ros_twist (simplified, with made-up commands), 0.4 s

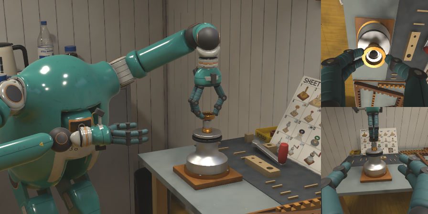R 456 -2 189, 38 93 -1, 93 -38 1, 95, tips 0 -57 146, 12 56 146, -12 55 146. L 541 218 218, -1 1 -100, 33 94 0, 39, tips 0 28 145, 12 -28 146, -12 -28 147. Base. Camera 1582 -924 659, -72 65 -26, 67 74 -2

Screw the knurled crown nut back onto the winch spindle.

right_twist: {linear: {x: 0.000, y: 0.000, z: 0.000}, angular: {x: 0.00, y: 0.00, z: 0.00}}
right_gripper: {position: 0.096}
right_thumb: {thumb_x: 0.000, thumb_y: 0.000, thumb_z: 0.000}
right_index: {index_x: 0.000, index_y: 0.000, index_z: 0.000}
right_middle: {middle_x: 0.000, middle_y: 0.000, middle_z: 0.000}
left_twist: {linear: {x: 0.000, y: -0.001, z: -0.028}, angular: {x: 0.00, y: 0.00, z: 0.00}}
left_gripper: {position: 0.024}
left_thumb: {thumb_x: 0.000, thumb_y: 0.000, thumb_z: 0.000}
left_index: {index_x: 0.000, index_y: 0.000, index_z: 0.000}
left_middle: {middle_x: 0.000, middle_y: 0.000, middle_z: 0.000}
cmd_vel: {linear: {x: 0.000, y: 0.000}, angular: {z: 0.000}}
